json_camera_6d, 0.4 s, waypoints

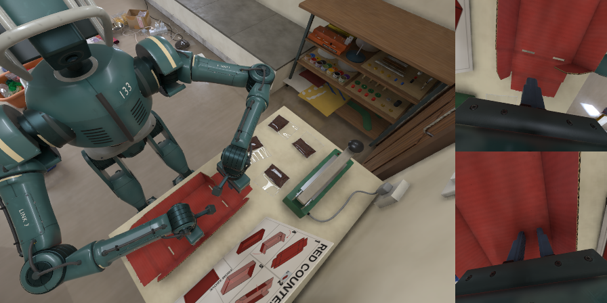R -127 278 718, -2 50 87, 68 65 -35, 24. L 15 121 738, -2 50 87, -66 -65 36, 0. Base. Camera 779, 3 -49 -87
{"right": {"position": [-0.127, 0.278, 0.718], "rotation": [0.737, -0.577, 0.351, 0.675, 0.648, -0.353], "gripper": 0.024}, "left": {"position": [0.015, 0.121, 0.738], "rotation": [-0.747, 0.568, -0.345, -0.664, -0.655, 0.360], "gripper": 0.000}, "base": [0.000, 0.000, 0.000]}

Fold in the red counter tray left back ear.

{"right": {"position": [-0.131, 0.282, 0.727], "rotation": [0.737, -0.575, 0.357, 0.675, 0.653, -0.343], "gripper": 0.025}, "left": {"position": [0.080, 0.180, 0.717], "rotation": [-0.747, 0.569, -0.343, -0.664, -0.654, 0.362], "gripper": 0.000}, "base": [0.000, 0.000, 0.000]}
